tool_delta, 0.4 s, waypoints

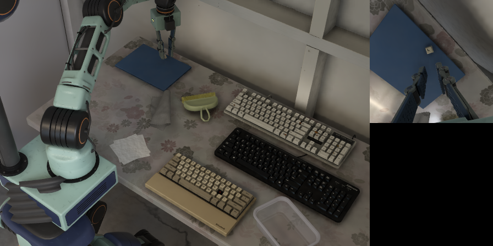R -66 1268 1633, 0 100 -1, 92 1 39, 23. Base. Camera 1332, 0 71 70, 100 0 0

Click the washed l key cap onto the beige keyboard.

R538507516500501496500 B500500500
